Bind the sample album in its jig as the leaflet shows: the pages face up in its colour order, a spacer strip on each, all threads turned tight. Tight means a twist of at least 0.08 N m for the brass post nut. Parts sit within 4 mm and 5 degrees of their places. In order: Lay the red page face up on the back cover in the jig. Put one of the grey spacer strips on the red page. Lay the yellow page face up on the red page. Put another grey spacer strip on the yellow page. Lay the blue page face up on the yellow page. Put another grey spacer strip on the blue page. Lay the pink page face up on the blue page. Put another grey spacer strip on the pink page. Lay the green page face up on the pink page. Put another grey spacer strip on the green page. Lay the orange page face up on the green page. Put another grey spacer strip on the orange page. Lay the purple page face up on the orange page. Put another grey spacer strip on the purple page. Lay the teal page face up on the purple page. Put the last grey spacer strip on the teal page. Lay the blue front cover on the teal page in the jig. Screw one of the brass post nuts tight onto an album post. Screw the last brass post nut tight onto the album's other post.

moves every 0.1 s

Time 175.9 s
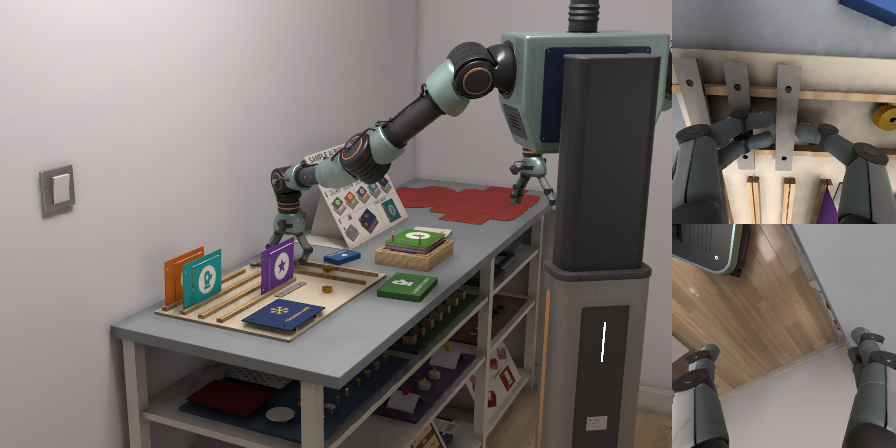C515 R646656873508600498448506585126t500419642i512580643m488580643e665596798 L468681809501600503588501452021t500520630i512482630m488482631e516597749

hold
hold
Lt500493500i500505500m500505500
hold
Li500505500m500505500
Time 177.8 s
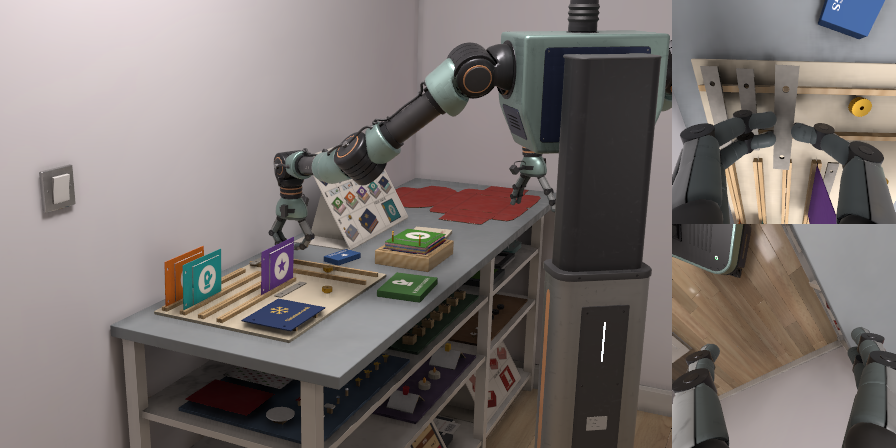C515 R646656873508600498448506585126t500419642i512580643m488580643e665596798 L471670810500600503585501448014t500516629i512485630m488485631e513596743

L542490515500519500500
L543493516499520500500
L543493516500520500500
L542493515500519500500
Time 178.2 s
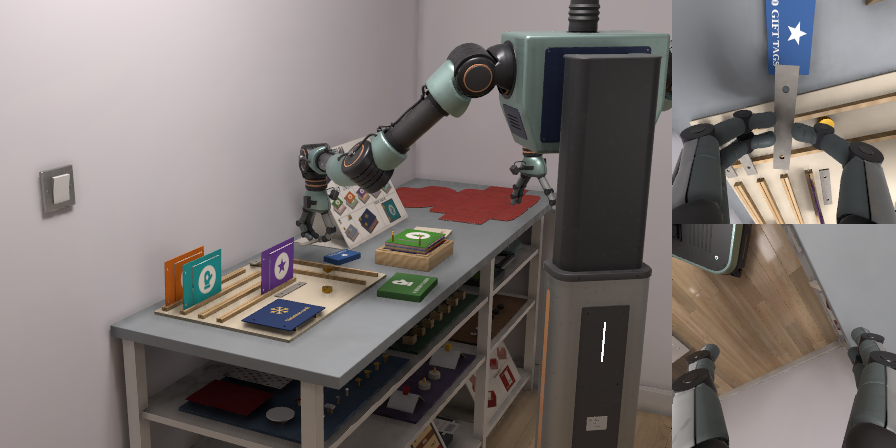C515 R646656873508600498449506585126t500419642i512580643m488580643e665596798 L488667817501600502568501426014t500516629i512485630m488485631e518601742

L543493515500520500500
L543493515500520500500
L543493515500520500500t500497499i500504499m500503499
L542493515500520500500
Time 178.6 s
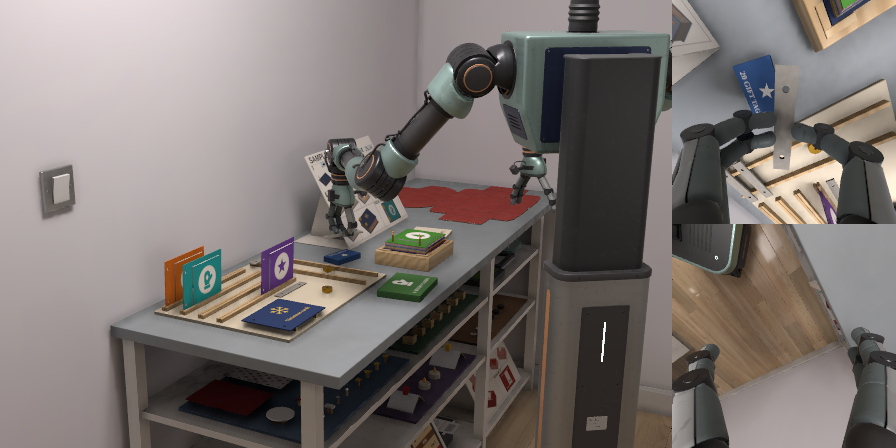C515 R646656873508600498448506585126t500419642i512580643m488580643e665596798 L506665823501600502544501410014t500516629i512485630m488485631e526607745

L542493516499519500500
L542494515499519500500
L543494515500520500500
L542493515500520500500
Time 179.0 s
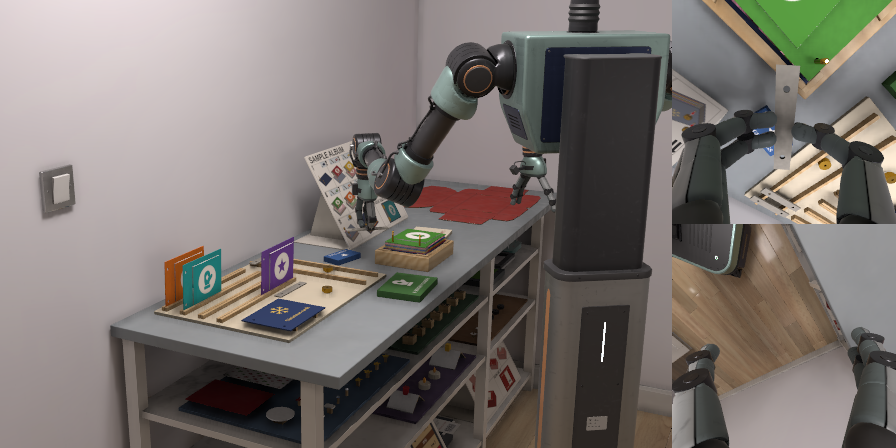C515 R646656873508600498448506585126t500419642i512580643m488580643e664596797 L520663829501600501521500402014t500516630i512485631m488485631e538613752

L543493515500520500500
L543493515500519500500
L543493515500519501500
L542493516500519501500
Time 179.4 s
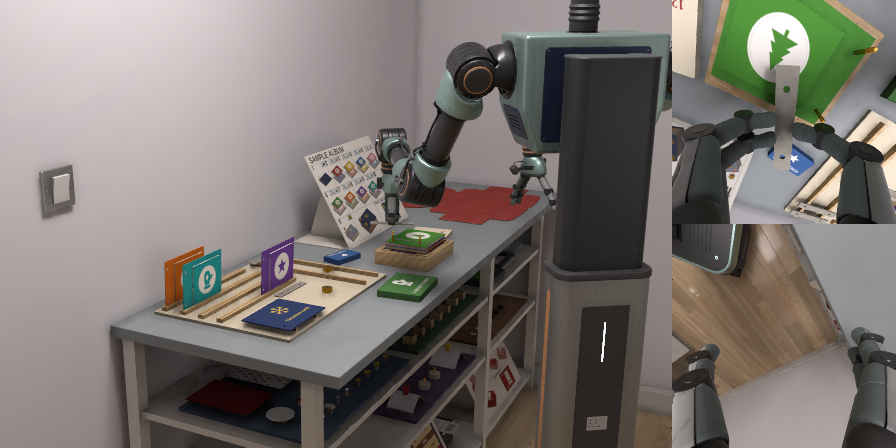C515 R646656873508600498448506585126t500419642i512580643m488580643e664596797 L540660837501600500489500401014t500516630i512485631m488485631e552616759

L543493516500520500500
L542494515500520500500
L542493515500520500500
L541494514500519501500
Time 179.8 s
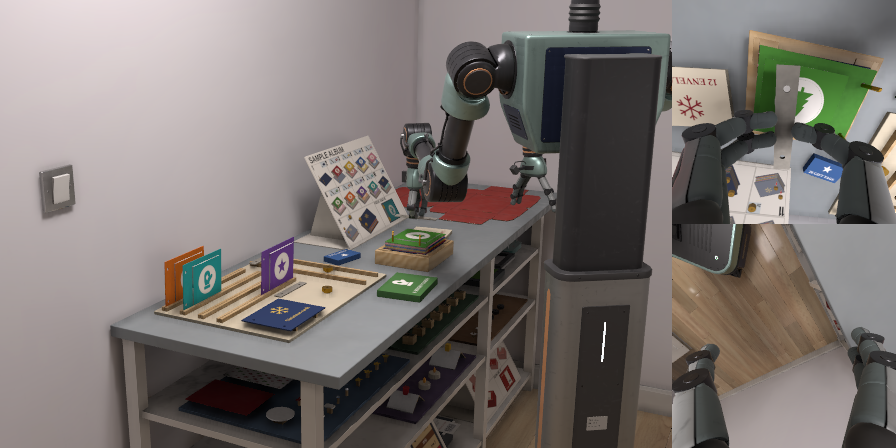C515 R646656873508600498448506585126t500419642i512580643m488580643e664596797 L555658843501600500464500407014t500516630i512485631m488485631e567615766

L541494514500519500500
L537494513500517500500
L529495510500513500500
L521496506500509500500
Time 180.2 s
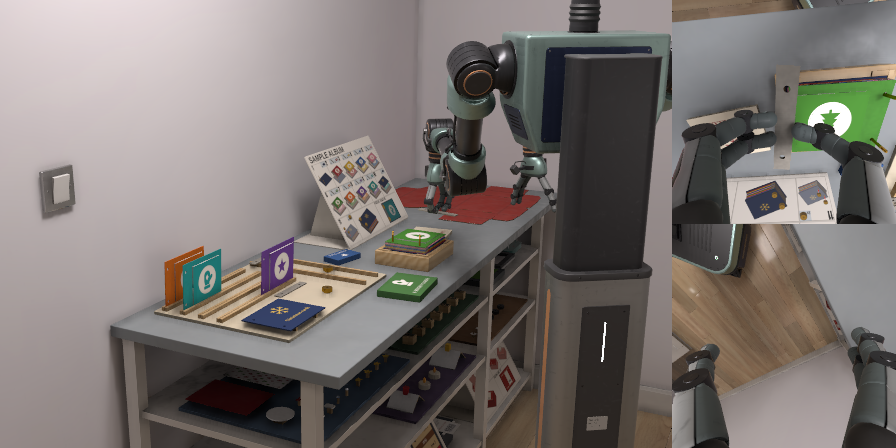C515 R646656873508600498448506585126t500419642i512580643m488580643e664596797 L573656849500600499440500420014t500516630i512485631m488485631e579612771

L511497503501505500500
hold
hold
hold
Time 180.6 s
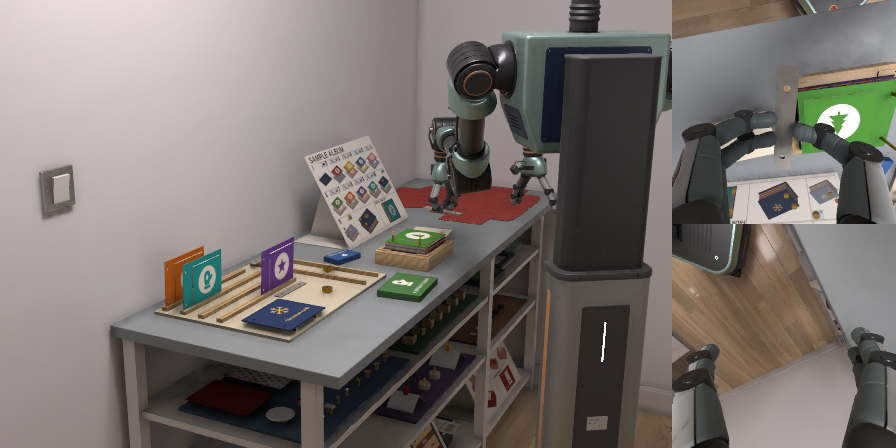C515 R646656873508600498448506585126t500419642i512580643m488580643e664596797 L575655850500600500436500423014t500516630i512485631m488485631e581611772

hold
L500500499
L499500499
hold
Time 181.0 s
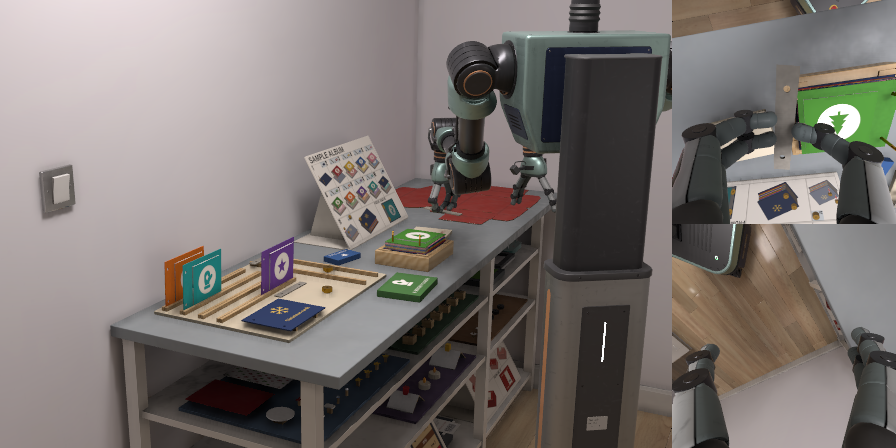C515 R646656873508600498448506585126t500419642i512580643m488580643e664596797 L575656850500600500437500423014t500516630i512485631m488485631e581611772

hold
hold
B497500505
B490498519
L500499498 B481496537
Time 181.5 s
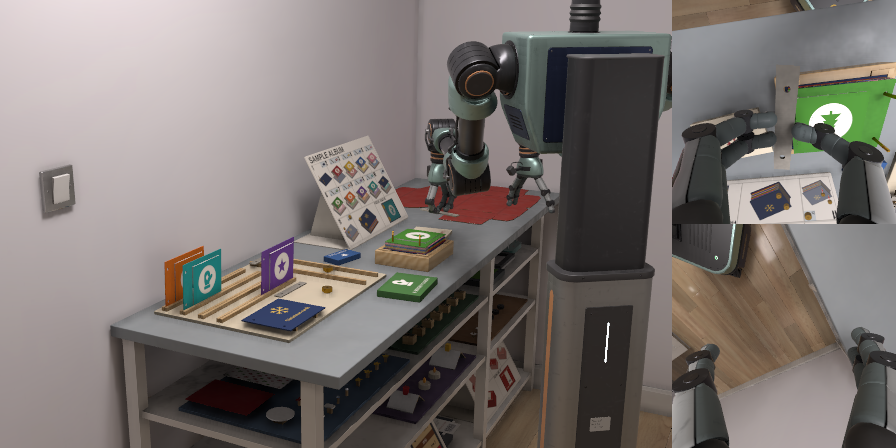C515 R643657872508600498447506584126t500419642i512580643m488580643e663596796 L573656848500600500438500421014t500516630i512485631m488485631e580611769

B475495551
B473495555
B476496548
B483497533
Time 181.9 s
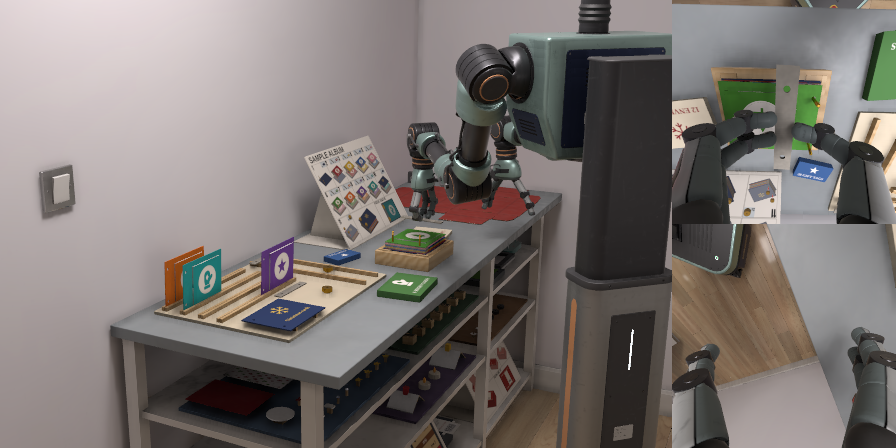C515 R622656859509600500434506575126t500419642i512580643m488580643e655596790 L556655824500600501451501413014t500516630i512485631m488485631e576611750

B493499515
hold
hold
hold
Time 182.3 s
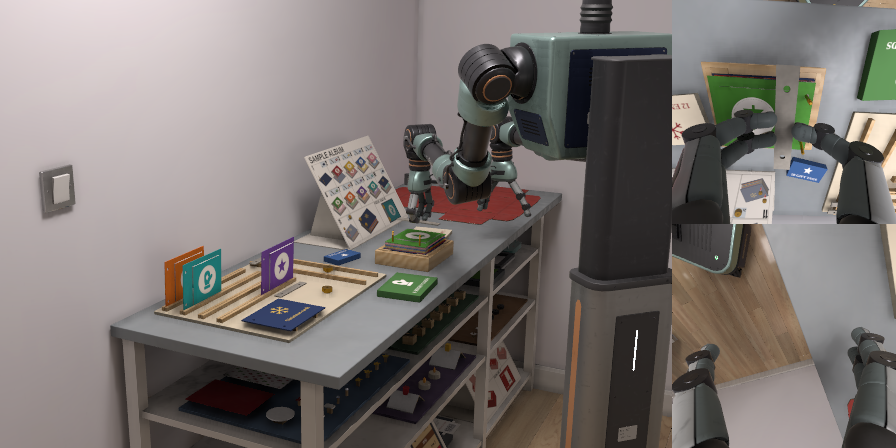C515 R621657860509600499433507574126t500419642i512580643m488580643e653595789 L555656824500600500452500412014t500516630i512485631m488485631e576611748

hold
hold
hold
hold
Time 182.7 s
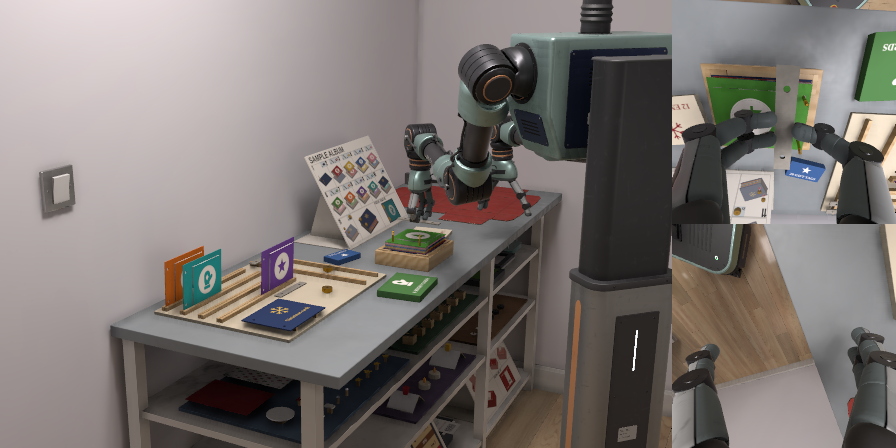C515 R621656859508600500433506574126t500419642i512580643m488580643e653596789 L556656823500600500452500412014t500516630i512485631m488485631e576611747

hold
hold
L501498498
L502498497
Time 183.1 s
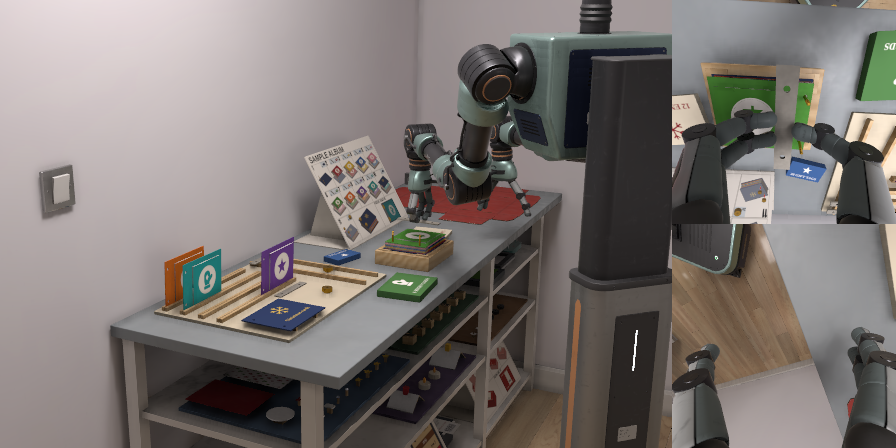C515 R621656859509600499433506574126t500419642i512580643m488580643e653596789 L556656823500600500452500412014t500516630i512485631m488485631e576611747

hold
hold
hold
hold
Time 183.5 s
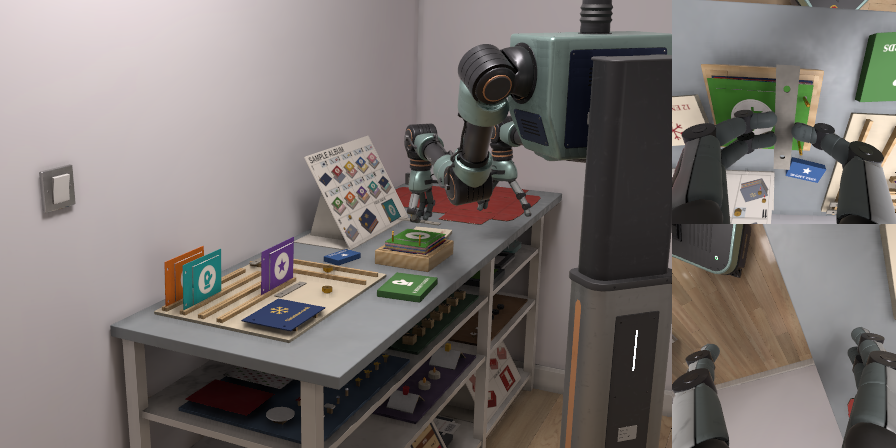C515 R621656859508600499433506574126t500419642i512580643m488580643e653596789 L556656823500600500452500412014t500516630i512485631m488485631e576611747

Lt500496498i500504497
hold
hold
hold
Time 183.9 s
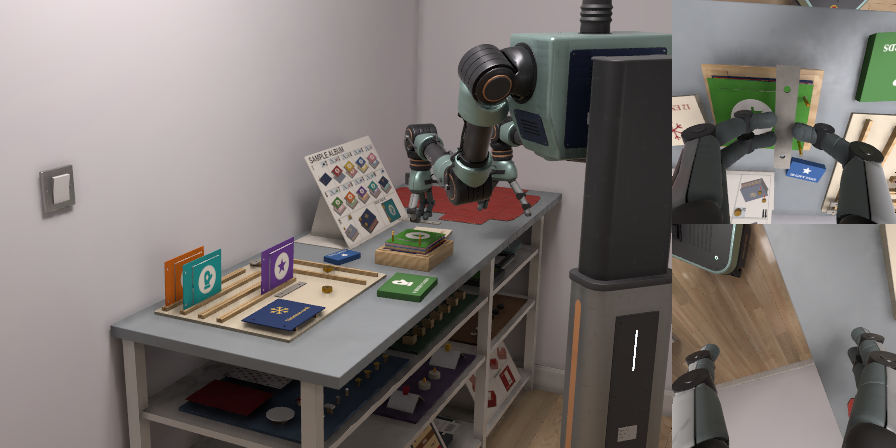C515 R621656859508600499433506574126t500419642i512580643m488580643e653596789 L556656823500600500452500412014t500516630i512485630m488485631e576611747

L491502495
L482505492
L478507490
L481506491
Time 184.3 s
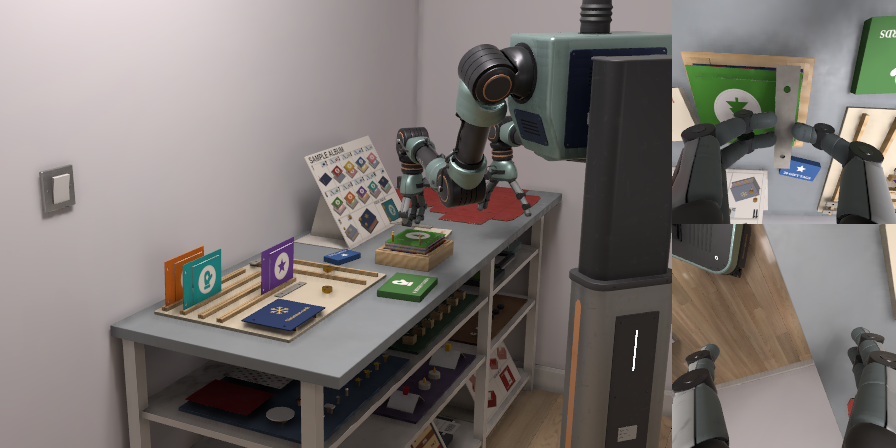C515 R621656859508600499433506574126t500419642i512580643m488580643e653596789 L549658820500600500452500412014t500516630i512485630m488485631e572613745

L489508494
L497509498
L501510499
L501509499
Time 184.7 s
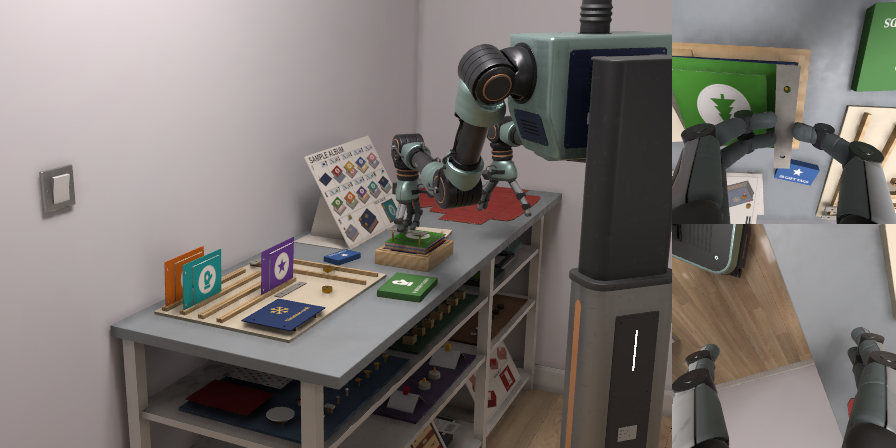C515 R621656859508600499433506574126t500419642i512580643m488580643e653596789 L547662820500600500452500412014t500516630i512485630m488485631e569613744

L501506499
hold
hold
hold
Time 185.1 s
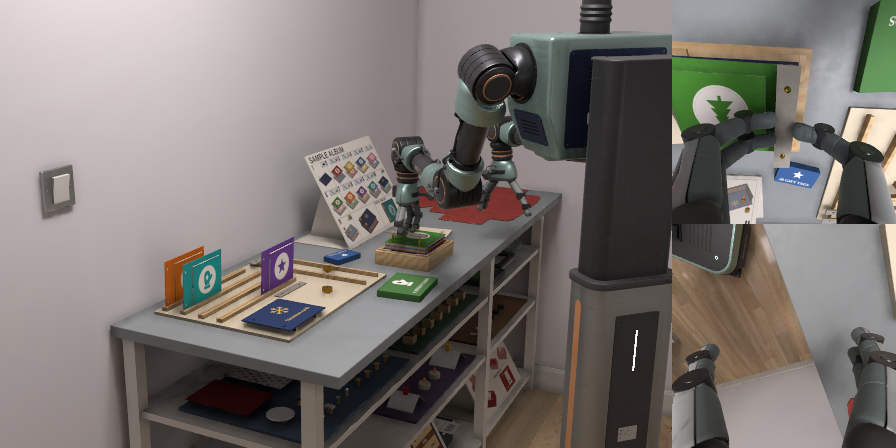C515 R621656859509600499433506574126t500419642i512580643m488580643e653596789 L547664820500600500452500412014t500516630i512486630m488485631e570613743

hold
hold
L500505499i500503499
L500511499
L500514499
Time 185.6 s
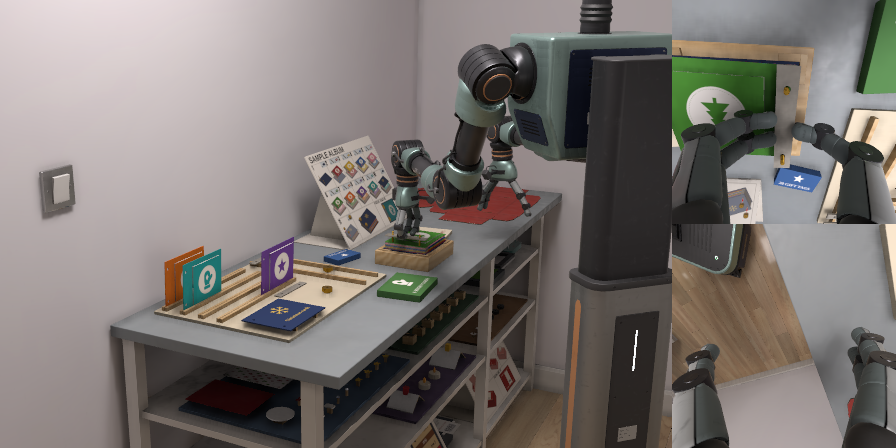C515 R621656859508600499433506574126t500419642i512580643m488580643e653596789 L547667820500600500452500412014t500516630i512485630m488485631e569614743

L501512499
L501507499
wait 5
L501498500
hold
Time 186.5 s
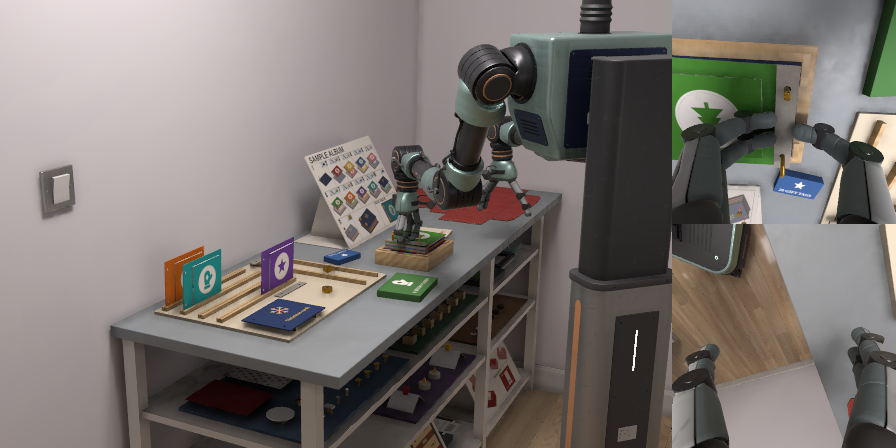C515 R621656859509600499433506574126t500419642i512580643m488580643e653596789 L547670820500600500452500412014t500516630i512485630m488485631e569614743

hold
hold
R501493499 Lt500498499i500502499m500502499
R501487499 L501497499t500499500i500501500m500501500
R501489499 Lt500502500i500498500m500498500
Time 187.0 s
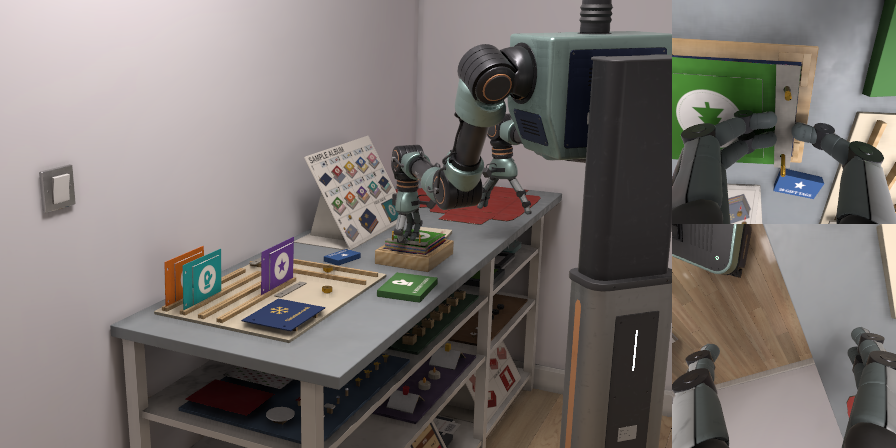C515 R621654859508600499433506574126t500419642i512580643m488580643e653596789 L547669820500600500452500412014t500516630i512485630m488485631e569614743

L501496499t500503500i500497500m500497500
L500489499t500505500i500495500m500495500
L499480499500499500500m500496500
L494470495500497501500
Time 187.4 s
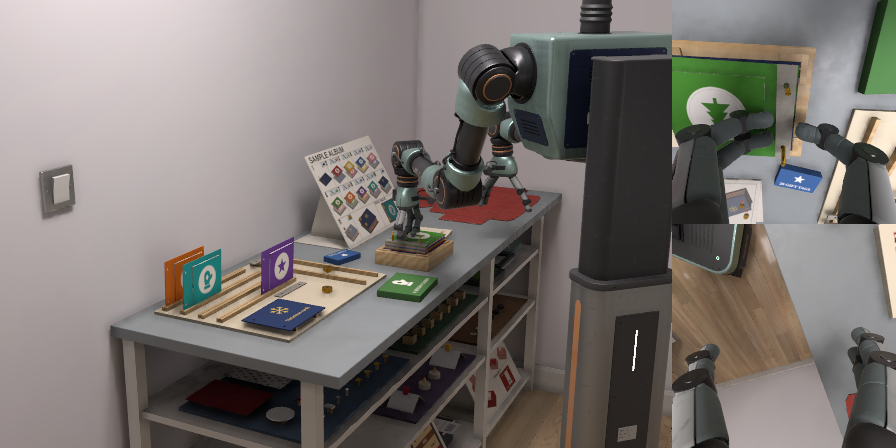C515 R621653859508600499433506574126t500419642i512580643m488580643e653596789 L547665820500600500453500412022t500521630i512481630m488481631e569613743

L488465490500493501500
R500498498 L476473483500488500500
L466485477500483500500
L461490474500481500500
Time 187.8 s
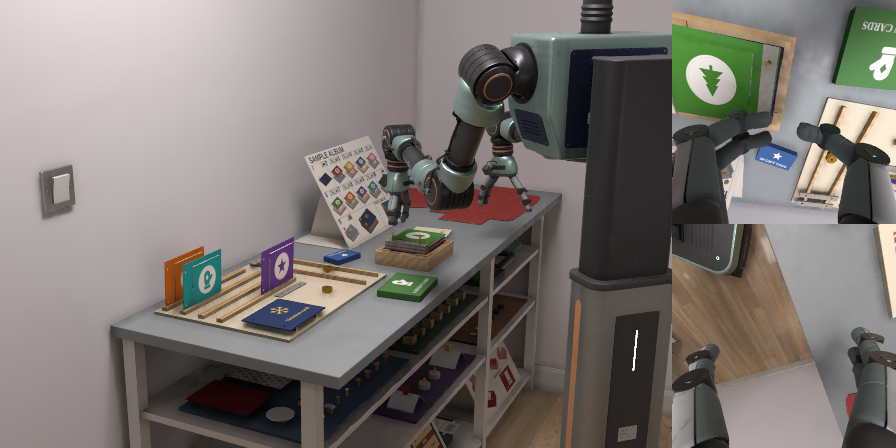C515 R621653859508600499433506574126t500419642i512580643m488580643e653596789 L540655815500600500464500407024t500521630i512480630m488480631e562614740

L460491474500481500500
L461491474500481500500
L461490474501480500500
L461489474501480500500
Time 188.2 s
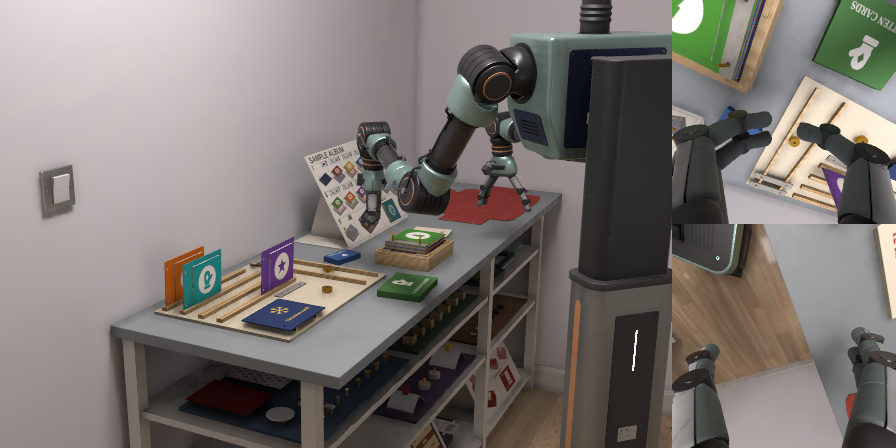C515 R621653859509600499433506574126t500419642i512580643m488580643e653596789 L523651805499600501492501400024t500521630i512480630m488480631e547614730

L462490474500481500500
L461490475500481500500
L461490474500480500500
L461491474500480500500
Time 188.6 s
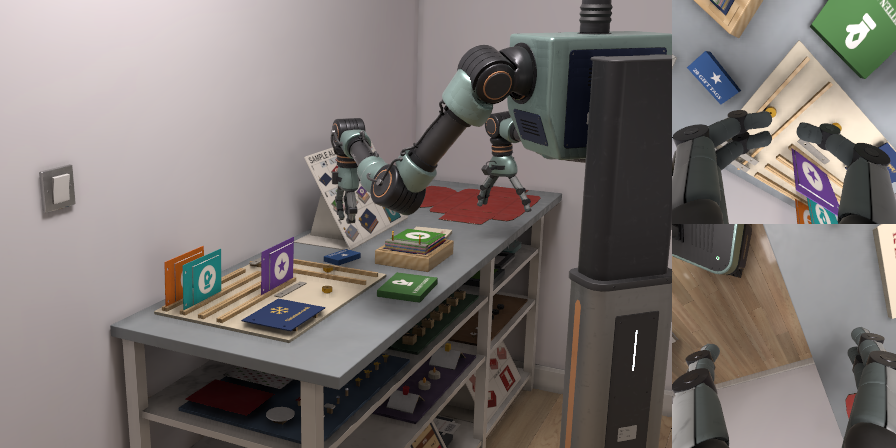C515 R621653859509600499433506574126t500419642i512580643m488580643e653596789 L504647793499600501524501403024t500521630i512480630m488480631e532609720

L462490474500481500500
L462490475501481500500
L461490474501480501500
L462490474500480501500
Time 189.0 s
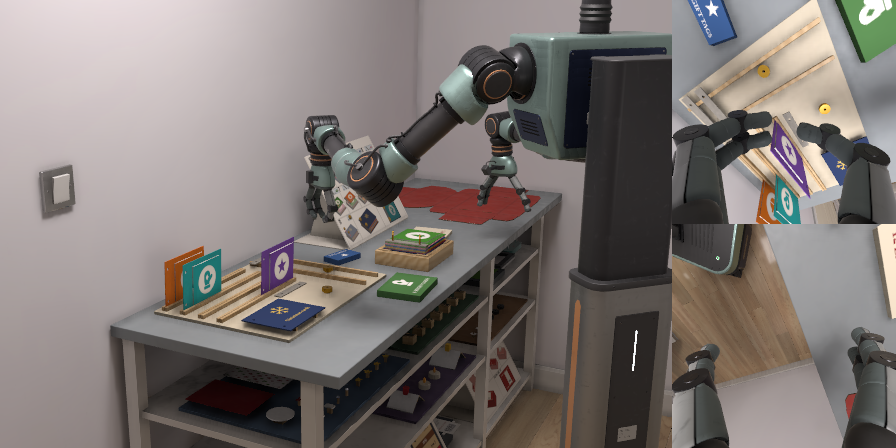C515 R621653859509600499433506574126t500419642i512580643m488580643e653596789 L490644784499600501547502412024t500521630i512480630m488480631e519600710

L462489474500481500500
L462490475501481500500
L461490474501480500500
L462490474500481501500
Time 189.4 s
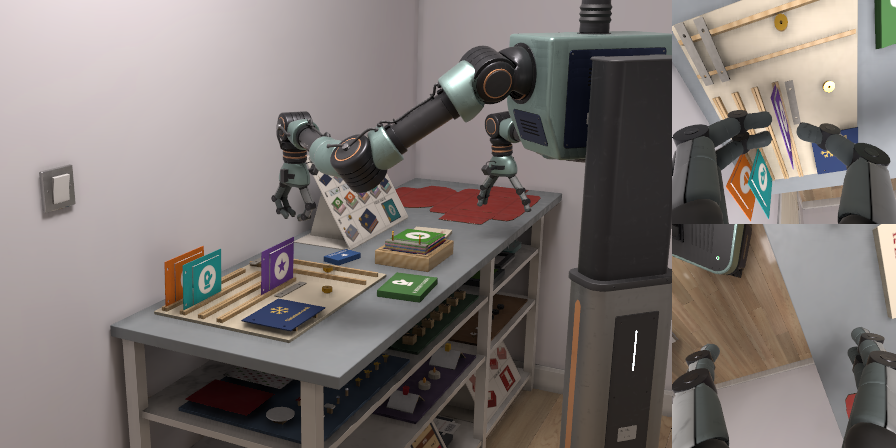C515 R621653859509600499433506574126t500419642i512580643m488580643e653596789 L473640774498600502570502429024t500521630i512480630m488480631e510590702

L462489474500481501500
L463489474501481501500
L463490474501481500500
L464491475500482500500
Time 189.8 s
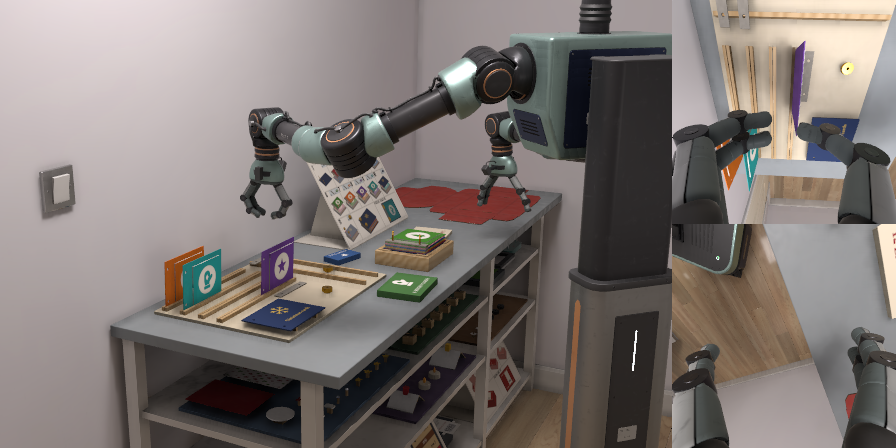C515 R621653859509600499433506574126t500419642i512580643m488580643e653596789 L454636762497600502589503454024t500521630i512480630m488480631e505581698

L467491477500483501500
L475492482500486501500
L483494487500490501500
L492496493
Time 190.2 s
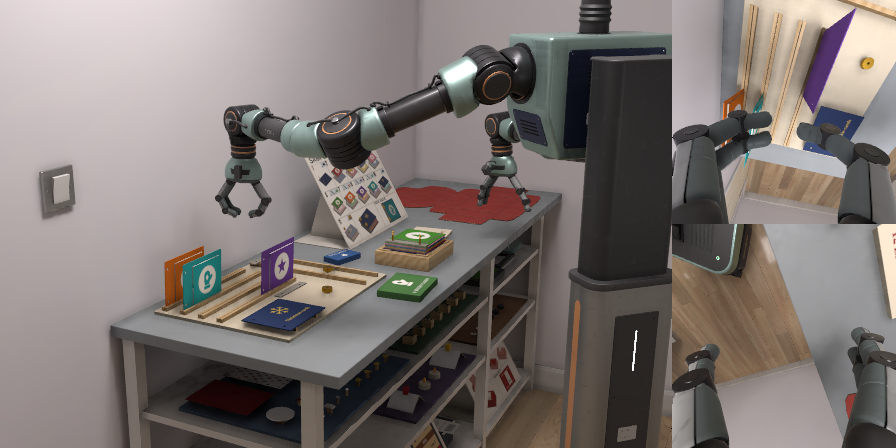C515 R621653859509600499433506574126t500419642i512580643m488580643e653596789 L442634755497600501596503473024t500521630i512480630m488480631e503577700

hold
hold
hold
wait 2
L503498499
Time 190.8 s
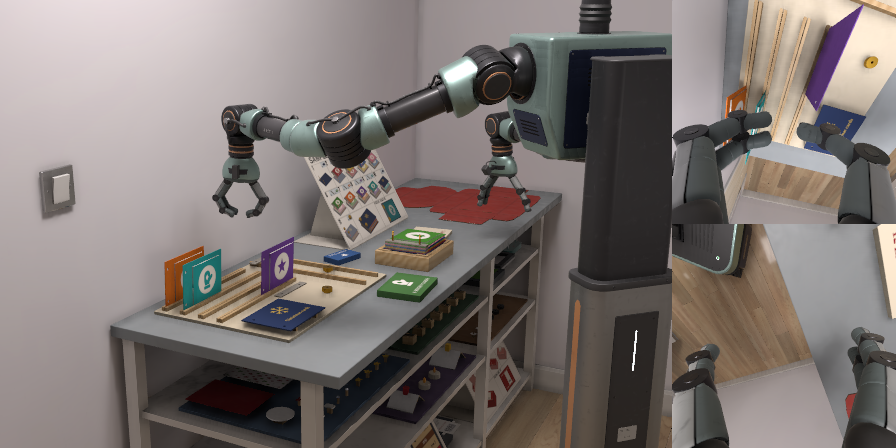C515 R621653859509600499433506574126t500419642i512580643m488580643e653596789 L441633754497600501596504474024t500521630i512480630m488480631e503577700

hold
hold
hold
B498502498
B492509494
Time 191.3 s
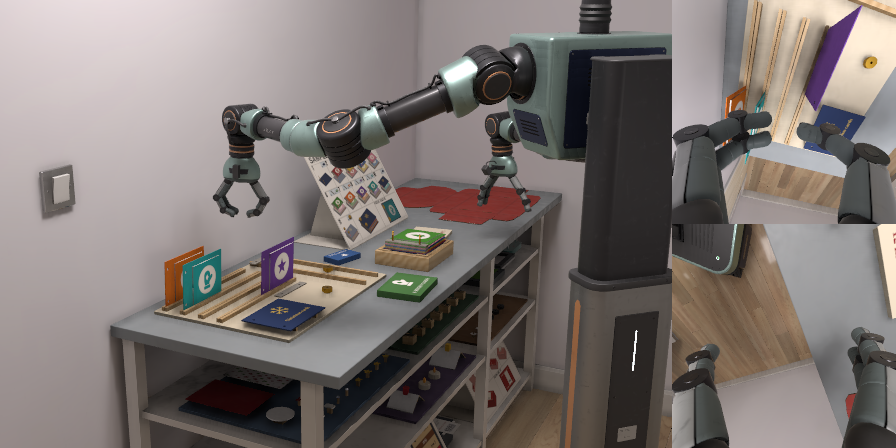C515 R621653859509600499433506574126t500419642i512580643m488580643e653596788 L442633754497600501596504473024t500521630i512480630m488480631e503577700

B484519487
B476530480
B469538475
B463546470
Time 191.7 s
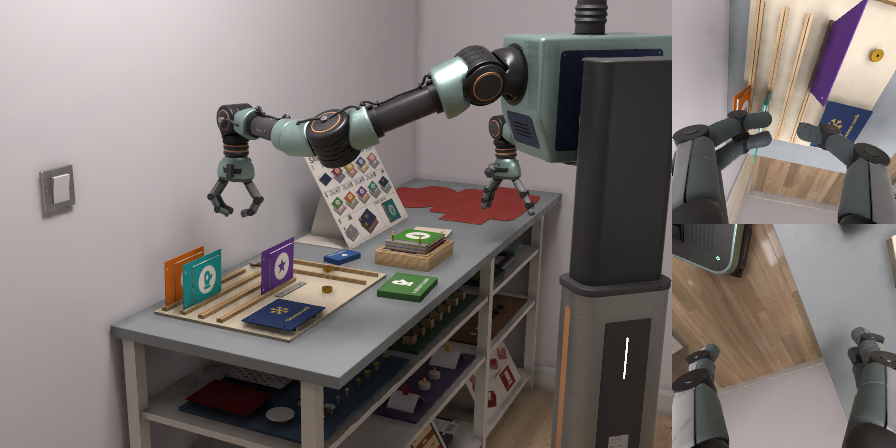C515 R622653848508600499437506578126t500419642i512580643m488580643e650596775 L437633753496600501595504468024t500521630i512480630m488480631e495577695

B461550468
B459552466
B460551466
B463547468
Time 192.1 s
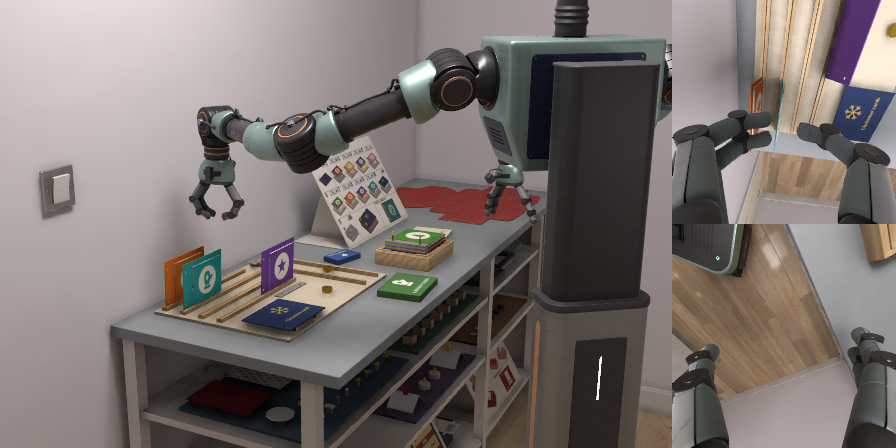C515 R620653829509600498444506583126t500419642i512580643m488580643e641596753 L428633749497600501592503461024t500521630i512480630m488480631e480577687

B466543471
B471535476
B478527481
B486517488
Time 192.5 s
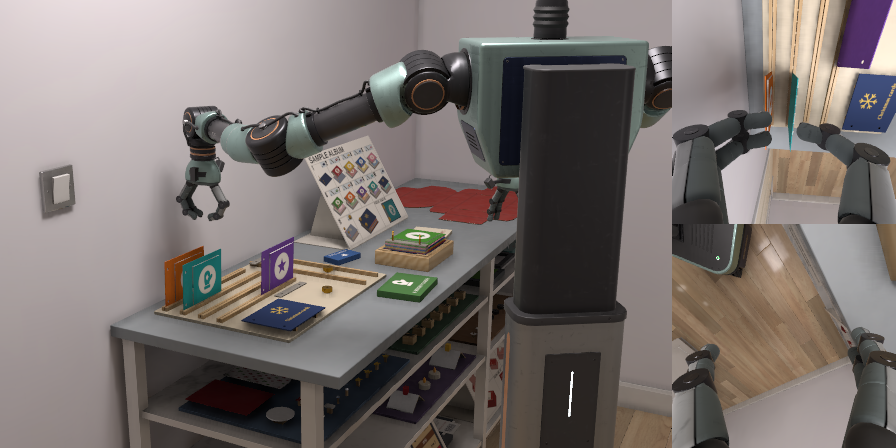C515 R617653811508600498451506587126t500419642i512580643m488580643e634595736 L420633748497600502588503453024t500521630i512480630m488480631e468577683

hold
hold
hold
hold
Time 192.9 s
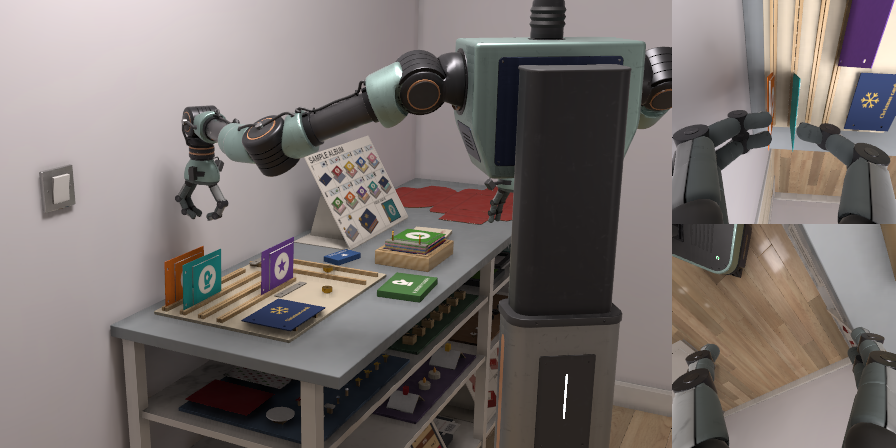C515 R618653810508600497452506587126t500419642i512580643m488580643e633595734 L420633749497600501588504452024t500521630i512480630m488480631e467577682

hold
hold
hold
hold
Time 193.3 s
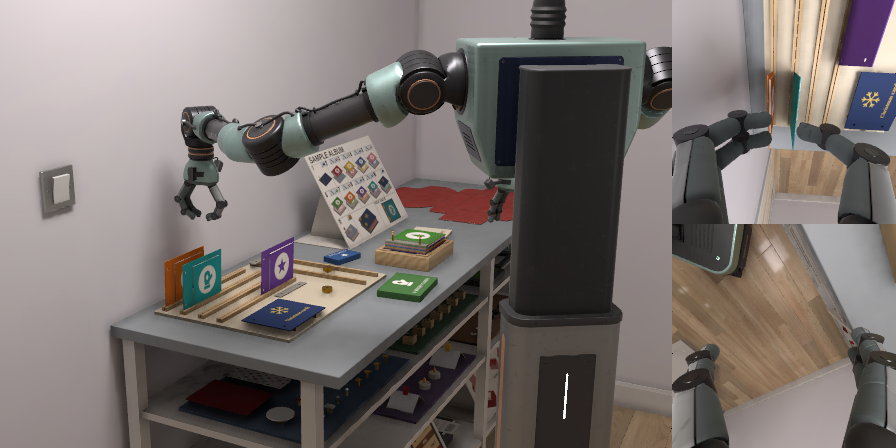C515 R617653810508600497452506587126t500419642i512580643m488580643e633596734 L419633748497600502588503452024t500521630i512480630m488480631e467577682

R503500500
hold
hold
R500501498 L501501498
